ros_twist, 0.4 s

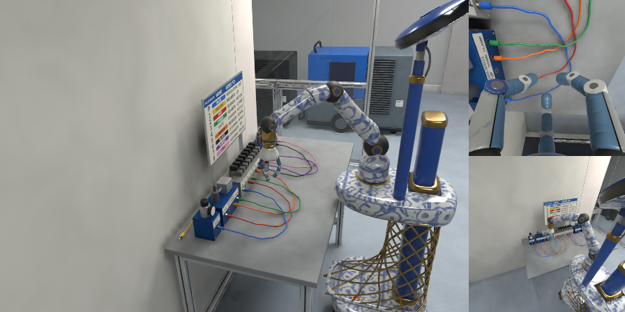R 503 257 1049, 2 1 -100, -89 45 -1, 33, tips 0 -24 146, 21 12 147, -21 12 147. Base. Camera 40 1712 1928, 36 -82 -45, -93 -37 -7

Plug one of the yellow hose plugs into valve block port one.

twist: {linear: {x: -0.023, y: 0.046, z: 0.024}, angular: {x: -0.04, y: 0.02, z: 0.16}}
gripper: {position: 0.033}
thumb: {thumb_x: 0.000, thumb_y: 0.000, thumb_z: 0.000}
index: {index_x: 0.000, index_y: 0.000, index_z: 0.000}
middle: {middle_x: 0.000, middle_y: 0.000, middle_z: 0.000}
cmd_vel: {linear: {x: 0.000, y: 0.000}, angular: {z: 0.000}}
